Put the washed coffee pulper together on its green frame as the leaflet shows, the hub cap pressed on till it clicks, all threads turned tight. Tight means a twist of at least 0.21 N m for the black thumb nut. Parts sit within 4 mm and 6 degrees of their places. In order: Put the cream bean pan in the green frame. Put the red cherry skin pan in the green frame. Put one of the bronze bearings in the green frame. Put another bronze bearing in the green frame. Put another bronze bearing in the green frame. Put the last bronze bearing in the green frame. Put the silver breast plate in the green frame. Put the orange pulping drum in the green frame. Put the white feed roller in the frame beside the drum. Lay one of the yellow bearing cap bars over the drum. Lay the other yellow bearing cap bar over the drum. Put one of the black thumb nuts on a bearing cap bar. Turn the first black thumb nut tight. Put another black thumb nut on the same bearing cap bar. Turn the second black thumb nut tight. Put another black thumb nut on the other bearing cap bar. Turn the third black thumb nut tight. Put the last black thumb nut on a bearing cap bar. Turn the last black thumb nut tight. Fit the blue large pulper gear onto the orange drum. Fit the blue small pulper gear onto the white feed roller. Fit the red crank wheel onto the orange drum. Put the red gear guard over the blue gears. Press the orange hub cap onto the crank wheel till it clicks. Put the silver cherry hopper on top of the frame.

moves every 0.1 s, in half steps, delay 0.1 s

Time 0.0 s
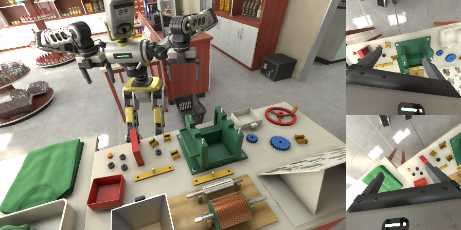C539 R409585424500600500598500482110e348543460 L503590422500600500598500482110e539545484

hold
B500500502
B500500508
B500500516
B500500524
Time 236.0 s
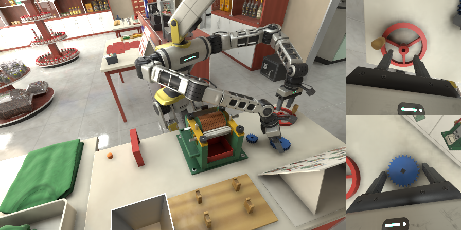C539 R608663380547587483466500406096e515592400 L631651427500600500405500470054e627575496

R500500500500500500460
R500500500500500500460
R500500500500500500460
R500500500500500500490
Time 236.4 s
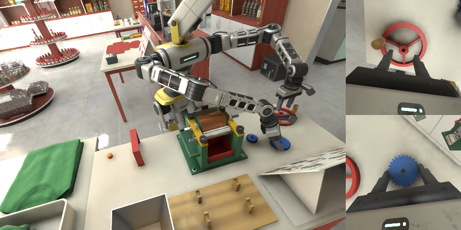C539 R608663380547587483466500406076e515592400 L631651427500600500405500470054e627575496

R500496500500500500490
R500478500500502500490
R494456499502502499500
R478436500508508497500
R460422500517514496500
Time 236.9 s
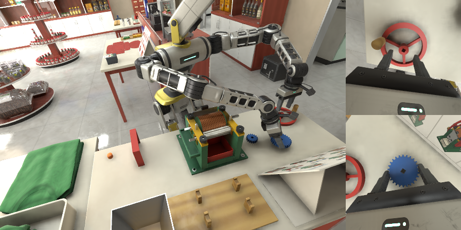C539 R607655380547587484463503407076e512585395 L631651427500600500405500470054e627575496

R448414501521518496500
R442410502524520494500
R439410502524522494500e428432459
R439408502526522495500e429438468
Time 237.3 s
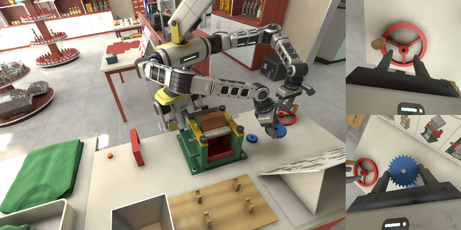C539 R594635380549586491450520416076e497570384 L631651427500600500405500470054e627575496

R441408501526522495500e425450473
R441410501526522492500e424454478
R439410502526522492500e421458482
R436412501527524494500
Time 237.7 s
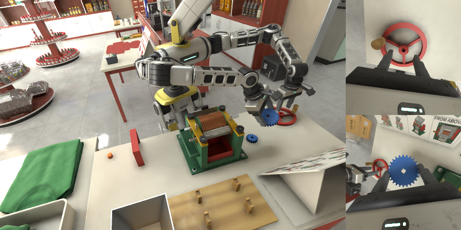C539 R583618380552585498440535429076e485561380 L631651427500600500405500470054e627575496

R433422500527524494500
R432432502529524493500
R433442500529524493500
R433454500529524493500
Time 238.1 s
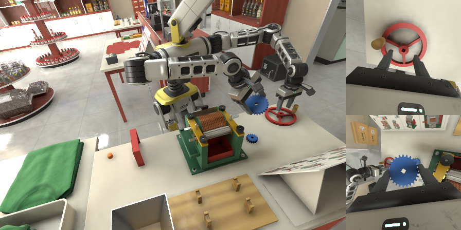C539 R568602380557582505431551450076e467555377 L631651427500600500405500470054e627574496

R432466499529526493500
R432472499529526493500
R433476500529524493500
R435478499527524494500
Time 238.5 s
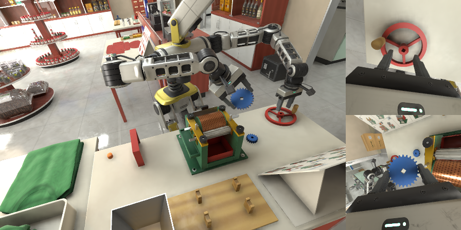C539 R553594380563577510426563476076e449556377 L631651427500600500405500470054e627574496

R434480498527524494500
R432482499529524493500
R432482499529524493500
R435482499527524494500
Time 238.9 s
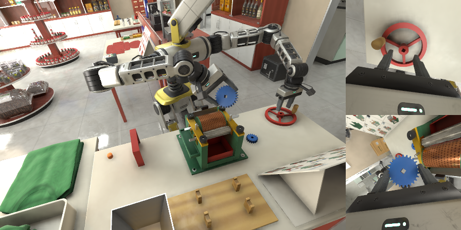C539 R538590380569571514428569504076e431560380 L631651427500600500405500470054e627574496

R435488499527524494500
R434498498527524494500
R434510498526524492500
R432520499528524491500
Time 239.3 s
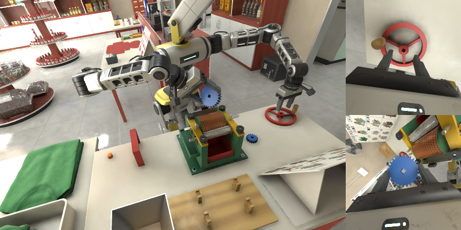C539 R522589380576563514436569535076e412569390 L631651427500600500405500470054e627574496

R432530499529524493500
R434540498527524494500
R436552497527524494500
R433560496527524494500
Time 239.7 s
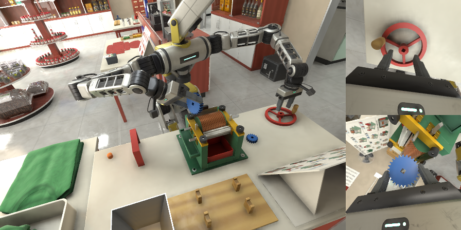C539 R509596379581557512447563557076e401577399 L631651427500600500405500470054e627574496

R433564496527524494500e455548577
R436566497527524494500e463546575
R443566497526524492500e470538572
R455570496524524494500e481522558
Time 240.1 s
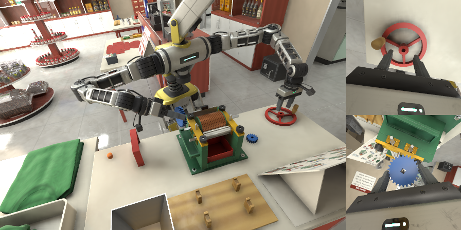C539 R494610378586550508463551578076e391588415 L631651427500600500405500470054e627575496

R479568497521520496500e491508530
R502562499517514496500e501500502
R521548499511508498500e505496482
R528532499504506499500
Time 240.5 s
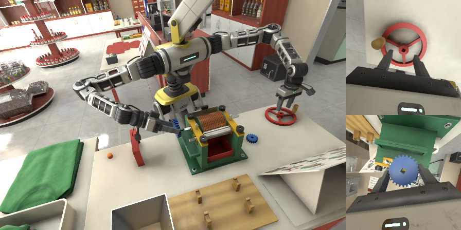C539 R492626378589546503477539589076e388590422 L631651427500600500405500470054e627575496

R519516500
hold
hold
hold
R501498502
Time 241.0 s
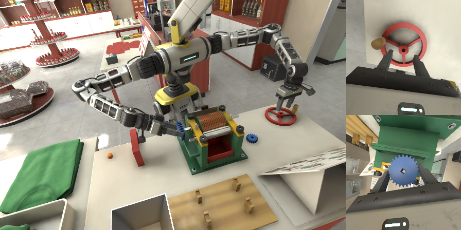C539 R495628378589546502478539590076e389589419 L631651427500600500405500470054e627575496

R506498501
R508498502
R511498502
R511498502499498498500
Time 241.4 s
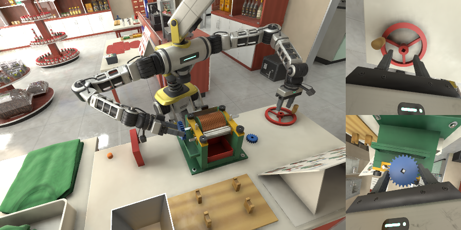C539 R496627378589546502478539590076e390589418 L631651427500600500405500470054e627575496

R511500502
R511500502
R512498504
R512498504
